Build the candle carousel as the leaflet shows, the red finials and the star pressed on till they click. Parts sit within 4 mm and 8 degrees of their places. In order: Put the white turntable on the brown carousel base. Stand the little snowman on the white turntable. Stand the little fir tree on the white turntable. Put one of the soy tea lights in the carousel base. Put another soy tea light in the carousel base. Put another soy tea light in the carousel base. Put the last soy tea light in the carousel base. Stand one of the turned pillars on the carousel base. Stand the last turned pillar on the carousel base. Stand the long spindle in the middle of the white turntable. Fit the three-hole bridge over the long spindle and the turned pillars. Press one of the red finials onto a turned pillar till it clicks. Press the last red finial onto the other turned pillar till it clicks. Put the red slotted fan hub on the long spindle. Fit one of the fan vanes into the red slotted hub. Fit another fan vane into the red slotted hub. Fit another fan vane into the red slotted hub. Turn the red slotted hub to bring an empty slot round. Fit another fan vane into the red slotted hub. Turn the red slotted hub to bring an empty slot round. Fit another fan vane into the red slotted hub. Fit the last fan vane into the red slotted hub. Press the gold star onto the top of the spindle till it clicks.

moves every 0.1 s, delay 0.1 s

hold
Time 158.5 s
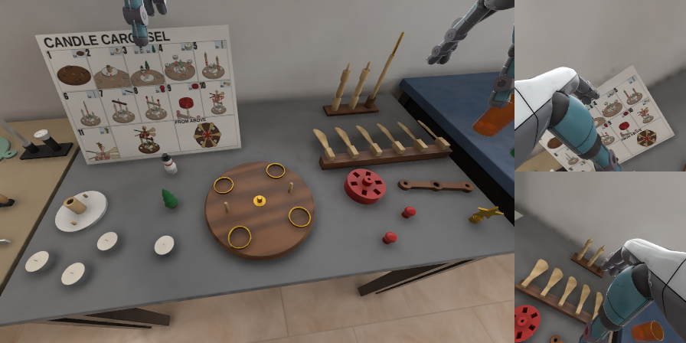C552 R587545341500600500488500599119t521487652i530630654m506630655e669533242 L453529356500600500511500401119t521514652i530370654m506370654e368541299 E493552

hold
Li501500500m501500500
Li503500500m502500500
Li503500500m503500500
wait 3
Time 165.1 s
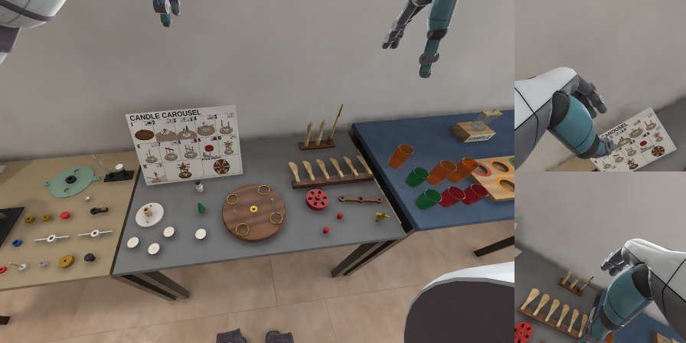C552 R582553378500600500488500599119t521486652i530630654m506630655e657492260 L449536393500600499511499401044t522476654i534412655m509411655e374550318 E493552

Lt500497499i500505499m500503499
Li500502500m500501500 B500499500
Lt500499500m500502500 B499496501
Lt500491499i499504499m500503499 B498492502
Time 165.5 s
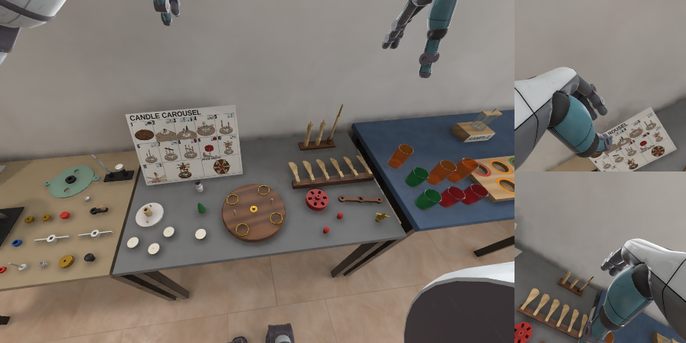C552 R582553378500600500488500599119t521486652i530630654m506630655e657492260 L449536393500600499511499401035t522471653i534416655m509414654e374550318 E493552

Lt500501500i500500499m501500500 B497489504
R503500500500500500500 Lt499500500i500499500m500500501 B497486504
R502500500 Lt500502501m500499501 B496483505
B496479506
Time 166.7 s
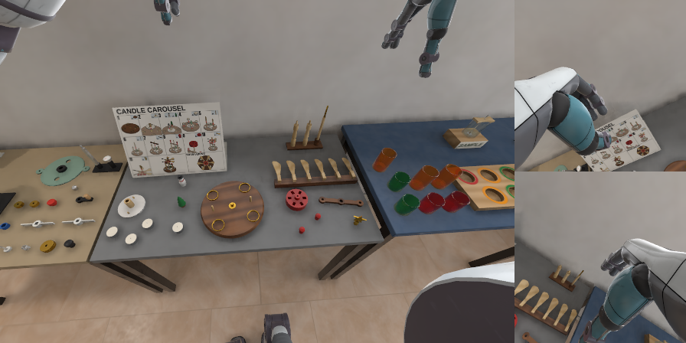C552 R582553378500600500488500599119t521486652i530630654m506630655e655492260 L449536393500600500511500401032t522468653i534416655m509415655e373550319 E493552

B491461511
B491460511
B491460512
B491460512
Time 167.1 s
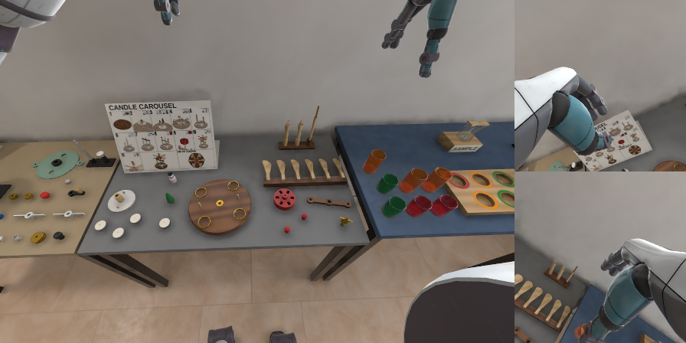C552 R582553378500600500488500599119t521486652i530630654m506630655e654492260 L449536393500600500511500401032t522468653i534416655m509415655e372550319 E493552

B491460512
B492460512
B492461512
B492462511
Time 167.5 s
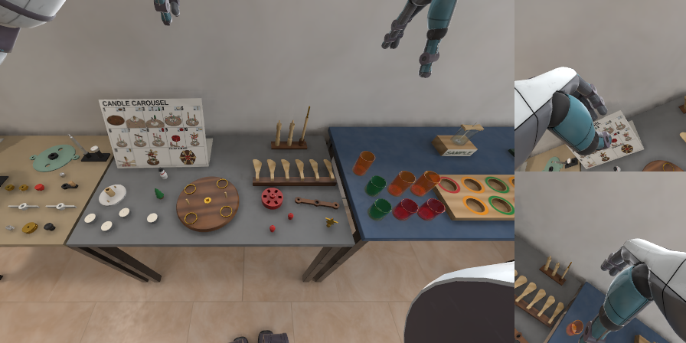C552 R582553378500600500488500599119t521486652i530630654m506630655e654492260 L449536393500600500511500401032t522468653i534416655m509415655e372550319 E493552

B492463510
B492465510
B492467510
B493469509
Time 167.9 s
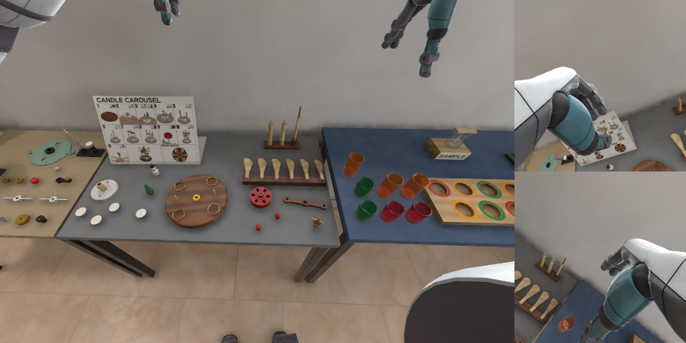C552 R582553378500600500488500599119t521487652i530630654m506630655e654492260 L449536393500600500511500401032t522468653i534416655m509415655e372550319 E493552

B494471508
B494473508
B495476507
B495479506
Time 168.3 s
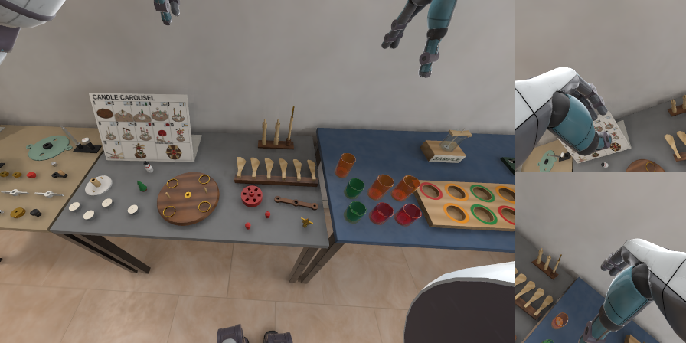C552 R582553378500600500488500599119t521486652i530630654m506630655e656492260 L449536393500600500511500401032t522468653i534416655m509415655e374550318 E493552

B496483505
B497486505
B498489503
B498492502
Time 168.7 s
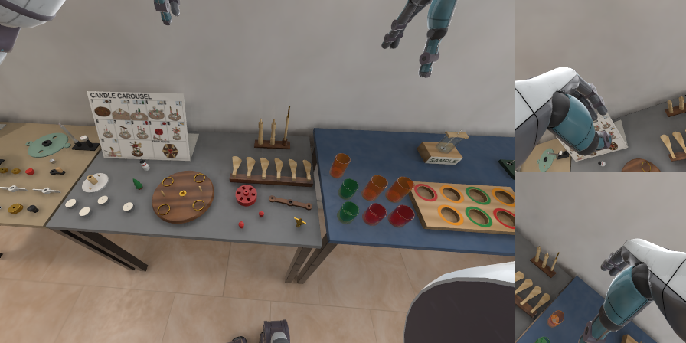C552 R582553378500600500488500599119t521486652i530630654m506630655e656492261 L449536393500600500511500401032t522468653i534416655m509415655e374550318 E493552

hold
hold
hold
hold
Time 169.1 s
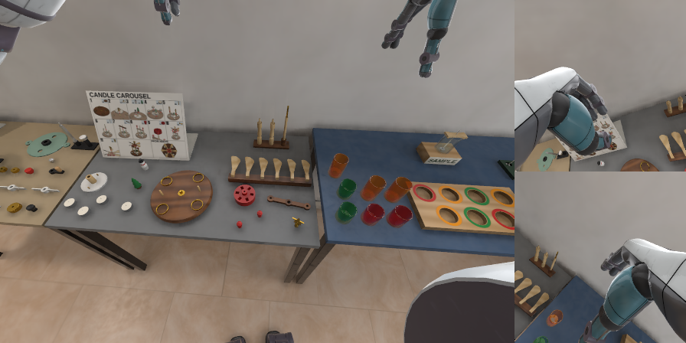C552 R582553378500600500488500599119t521486652i530630654m506630655e656492260 L449536393500600500511500401032t522468653i534416655m509415655e374550318 E493552

hold
hold
hold
E507497
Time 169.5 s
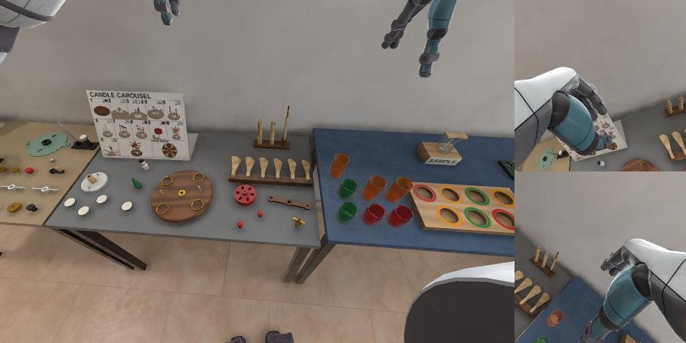C552 R582553378500600500488500599119t521486652i530630654m506630655e656492260 L449536393500600500511500401032t522468653i534416655m509415655e374550318 E493552

E530488
E560477
E585467
E590465
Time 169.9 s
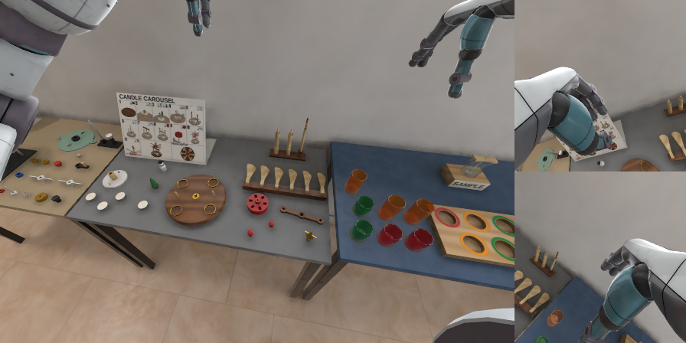C549 R602554364500600500502500600119t521486652i530630654m506630655e659493237 L472537398500600500497500400032t522468653i534416655m509415655e387551334 E501549

E571472
hold
hold
hold
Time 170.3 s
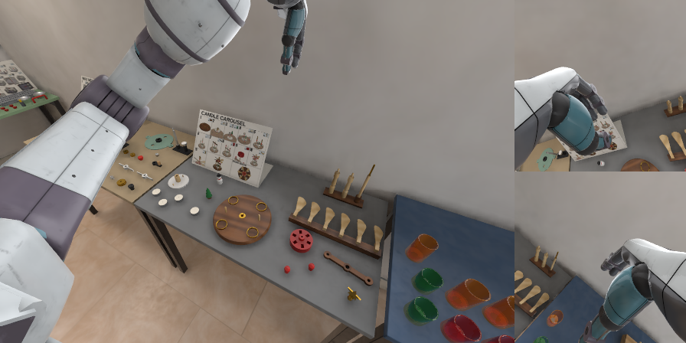C543 R634556328500600500529500596119t521486652i530630654m506630655e653495191 L518539397500600500470500405032t522468653i534416655m509415655e419552358 E517542

hold
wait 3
L500501500
L499503502499501500500
L497507505498503501500
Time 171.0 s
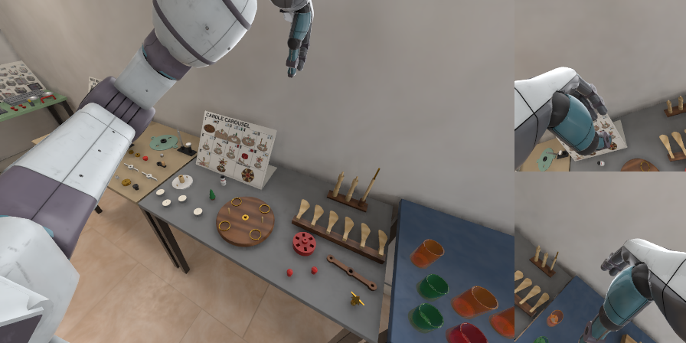C543 R636556325500600500531500595119t521486652i530630654m506630655e653495188 L521539396500600500468500405032t522468653i534416655m509415655e422553360 E518542

L496513508497505502500
L494519511496506503500
L491525515494508503500
L489530517493511503500
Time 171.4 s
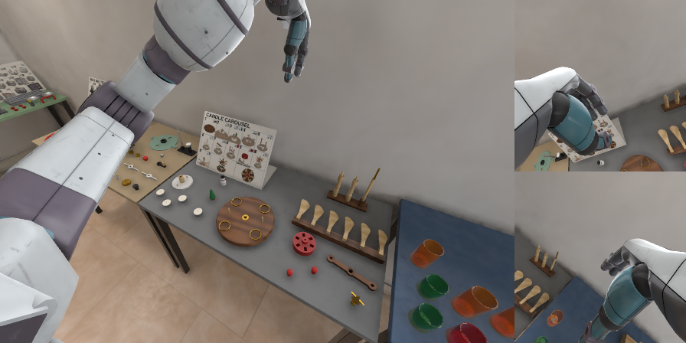C543 R636556325500600500531500595119t521486652i530630654m506630655e653495188 L520543398498600496463496407032t522468653i534416655m509415655e420555360 E518542

L487534520492512502500e486513495
L484539521492513501500e484513494
L481544523491514500500e482516493
L477548524491515499500e482519492
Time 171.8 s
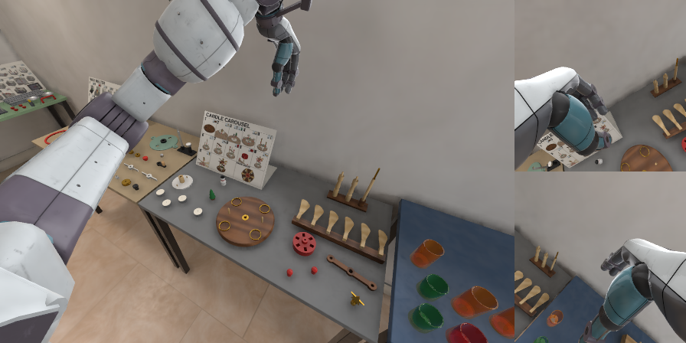C543 R636556325500600500531500595119t521486652i530630654m506630655e652495187 L514558406491599485447483417032t522468653i534416655m509415655e415561358 E518542

L474551525492516498500e481520490
L471554526493516496500e479520488
L468557526494515494500e478520487
L463560525495514493500e477521486
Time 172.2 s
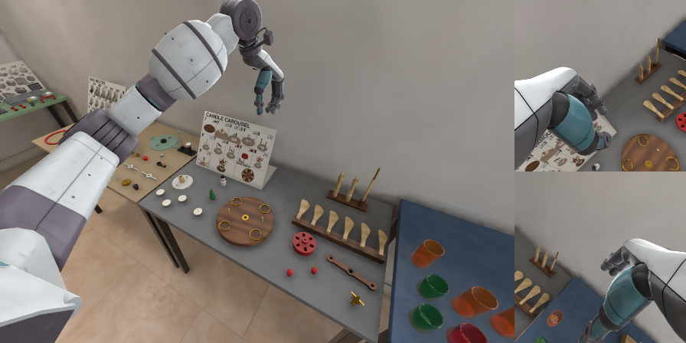C543 R636556325500600500531500595119t521487652i530630654m506630655e652495187 L505577415489597477431475432032t522468653i534416655m509415655e407568354 E518542

L459561525497513491500e477520485
L455562525498511490500e476519484
L452563524500510490500e476518484
L449564522503508491500e477517483
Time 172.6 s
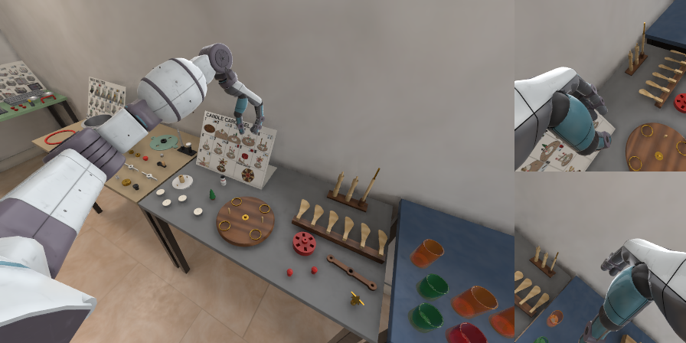C543 R636556326500600500531500595119t521486652i530630654m506630655e653495187 L487605427495596472415481451032t522468653i534416655m509415655e398577348 E518542

L445561521505506491500e476515482
L442557519507504492500e477513482
L439559516507502493500e478513482
L437555515509500495500e479511482
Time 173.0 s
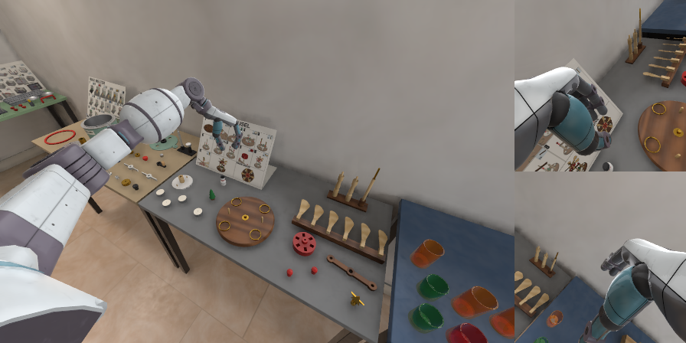C543 R636556325500600500531500595119t521486652i530630654m506630655e653495187 L468628436504597476409494458032t522468653i534416655m509415655e389583341 E518542

L436550513510499497500e480508483
L437547510510499498500e482507484
L439543507510498500500e483507485
L441538506509498501500e485505486
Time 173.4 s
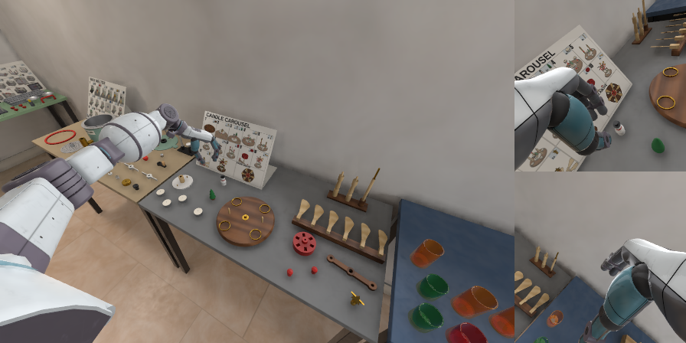C543 R636556326500600500531500595119t521486652i530630654m506630655e653495188 L442651443511599488409505459032t522468653i534416655m509415655e381587334 E518542

L445531504509498502500e486504488
L450527502508498503500e487503489
L456522501507498503500e489502490
L464517500506498503500e492501492
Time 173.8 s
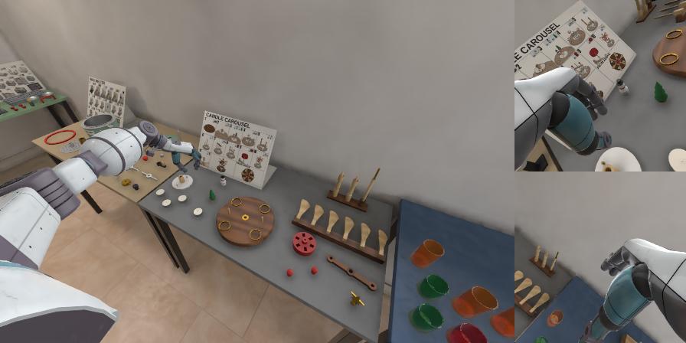C543 R636556325500600500531500595119t521486652i530630654m506630655e653495187 L414667445510599502410510457032t522468653i534416655m509415655e375589329 E518542

L472513499504498503500e493501493
L482508500503499502500e495500496
L491506499
hold
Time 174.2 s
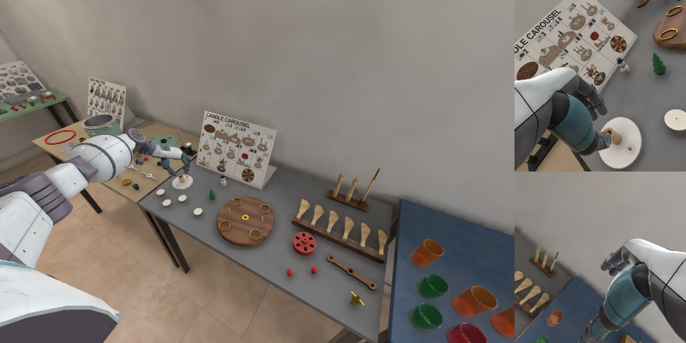C543 R636556326500600500531500595119t521486652i530630654m506630655e653495188 L403672446507599509411510455032t522468653i534416655m509415655e373590327 E518542

hold
L501500500
hold
hold
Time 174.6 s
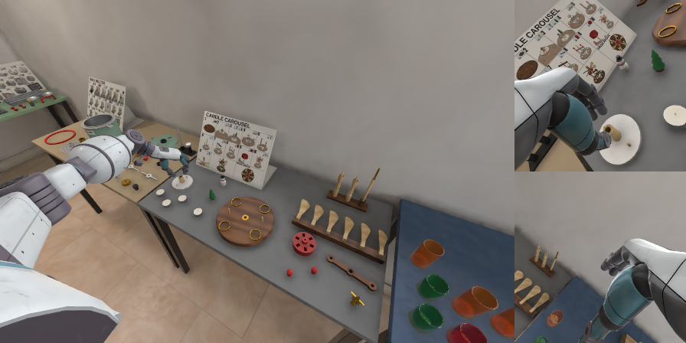C543 R636556325500600500531500595119t521486652i530630654m506630655e653495187 L401673446506599510411510456032t522468653i534416655m509415655e372590326 E518542

hold
L500501501
hold
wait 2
L500505500500499500500
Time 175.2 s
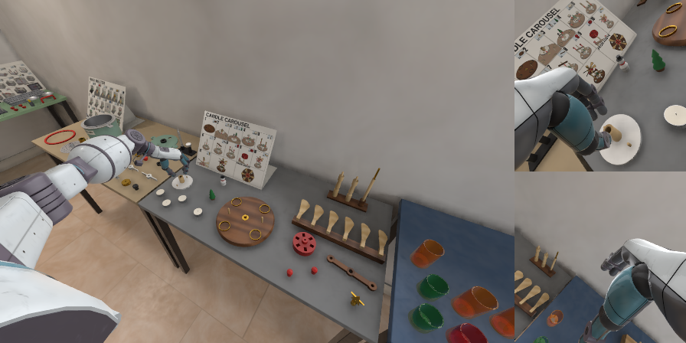C543 R636556325500600500531500595119t521486652i530630654m506630655e653495187 L401673446506599510411510456032t522468653i534416655m509415655e373590326 E518542

L500511500
L500518500
L500520500
L500518500
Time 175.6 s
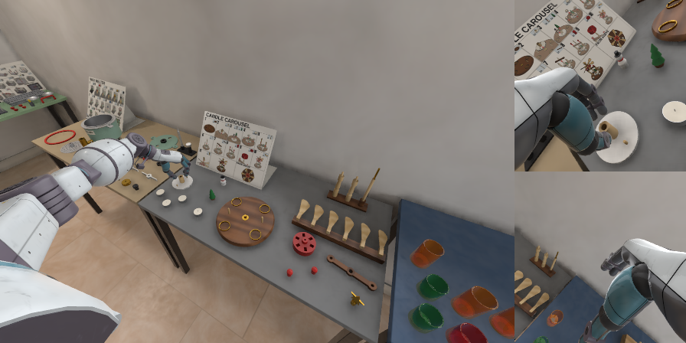C543 R636556325500600500531500595119t521486652i530630654m506630655e653495188 L401679446506599510411510455032t522468653i534416655m509415655e375592327 E518542

L500513500
L499506500
hold
hold
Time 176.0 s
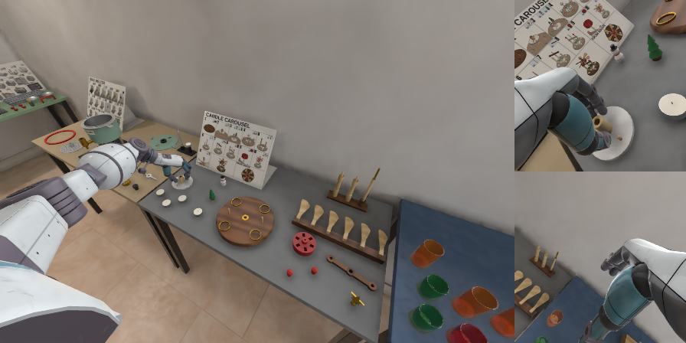C543 R636556325500600500531500595119t521486652i530630654m506630655e653495187 L401683446506599510411510455032t522468653i534416655m509415655e378595328 E518542

Lt500497500i500502500m500502500
Lt500494500i500505500m500506500
Lt500491500i500508500m500509500
Lt500495500i500510500m500510500
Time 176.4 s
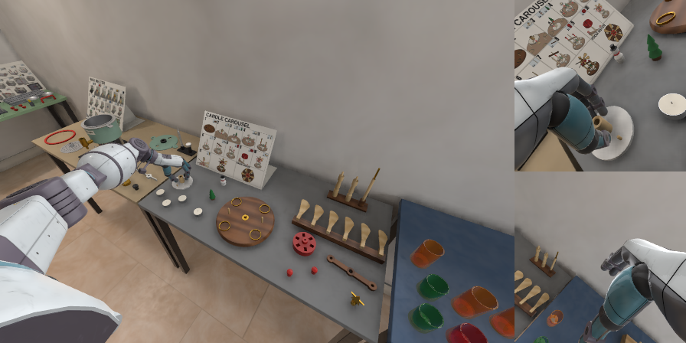C543 R636556325500600500531500595119t521486652i530630654m506630655e653495187 L401683446506599510411510455025t522464654i534419655m509419655e378595328 E518542

Lt500495500i500505500m500506500
Lt500499500i500501500m500501500
Lt501486496i499504498m500505497
Lt502474491i498511496m499511495
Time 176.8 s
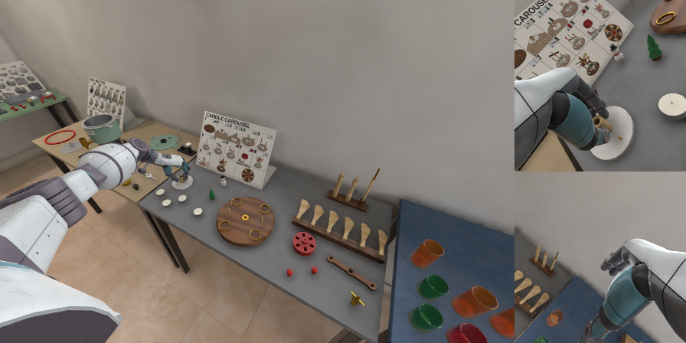C543 R636556325500600500531500595119t521486652i530630654m506630655e653495187 L401683446506599510411510455016t522462654i534425655m509425655e378595328 E518542

L501499500t503467486i498515494m499515492
L501494500t503469487
L500489500t503469487i497517494m499516492
L499486500
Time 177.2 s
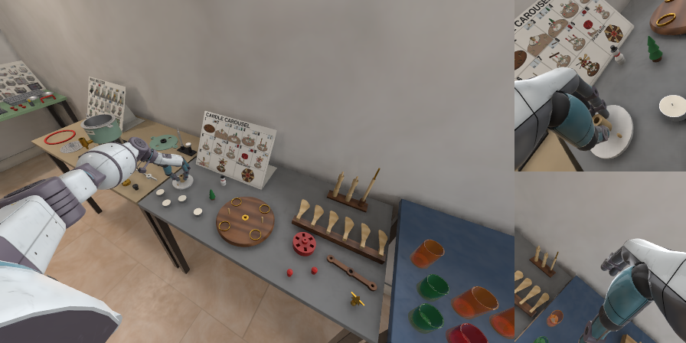C543 R636556325500600500531500595119t521486652i530630654m506630655e653495187 L401682446506599510411510455012t522458653i534426654m509425654e377594328 E518542

L500486500
L499491500
hold
hold
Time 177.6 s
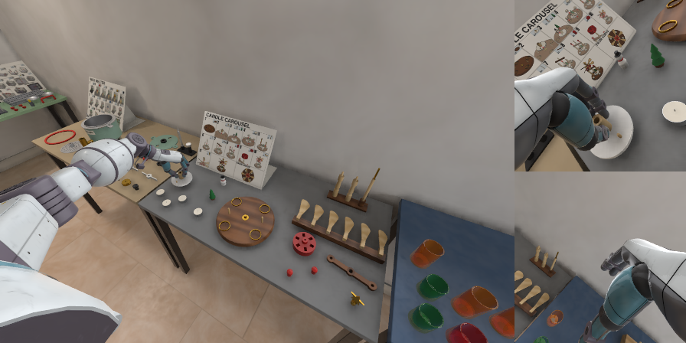C543 R636556325500600500531500595119t521486652i530630654m506630655e653495188 L401677446506599510411510455012t522458653i534426655m509425654e374592327 E518542

Lt503470488i497516494m499515493
L501499500
L505494497500499500500
L510489493t502471488
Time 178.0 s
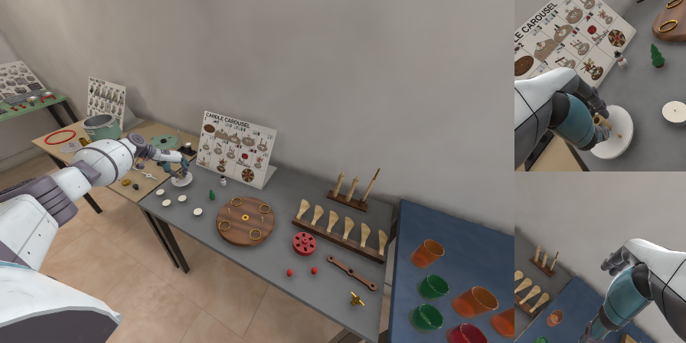C543 R636556325500600500531500595119t521486652i530630654m506630655e653495187 L401677446506599510411510455011t522458653i534426654m508425654e374592327 E518542

L520483485500499501500e475487484
L531480477500499500500e470483480
L538479472500498499500e471482479
L541480470499498499500e475483482
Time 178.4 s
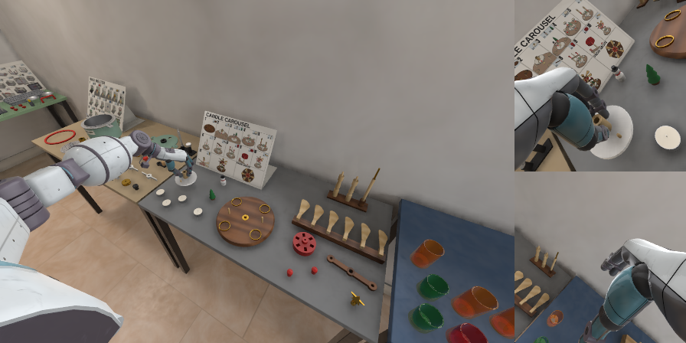C543 R636556325500600500531500595119t521486652i530630654m506630655e653495187 L411670439505599510412509453011t522458653i534426654m508425654e365587321 E518542

L542481470499498499500e480484486
L543486470499498499500e484486489
L544487471500498499500
L544492469500498499500
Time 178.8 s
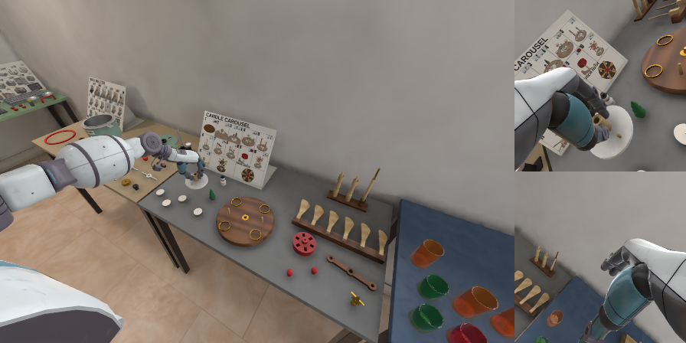C543 R636556325500600500531500595119t521486652i530630654m506630655e653495187 L427663428505599509414509450011t522458653i534426654m508425654e356580314 E518542

L544496469499498499500
L544499469499498499500
L544503469
L544504469500498499500
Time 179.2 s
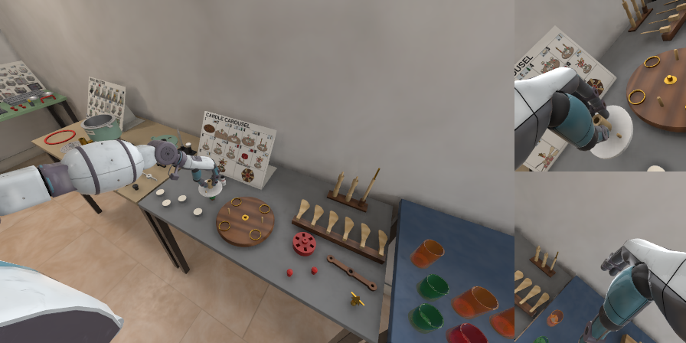C543 R636556325500600500531500595119t521486652i530630654m506630655e653495187 L447662412505599509416509447011t522458653i534426654m508425654e353578312 E518542

L544505469499498499500e505505503
L544506469499498499500
L544505470500498499500
L543509468499498499500
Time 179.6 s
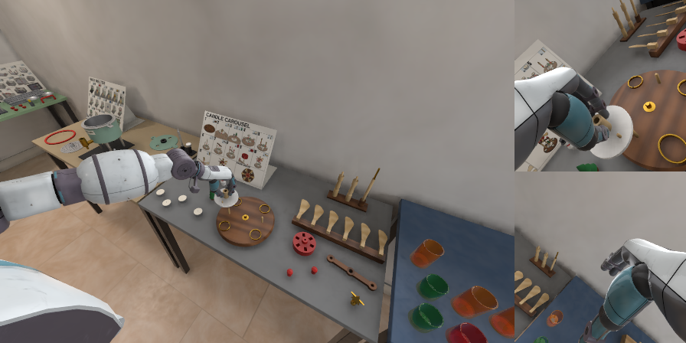C543 R636556326500600500531500595119t521486652i530630654m506630655e653495188 L466664400505599508417509444011t522458653i534426654m508425654e355580314 E518542

L541510471500498499500
L536513475500498500500
L525514483
L513512491
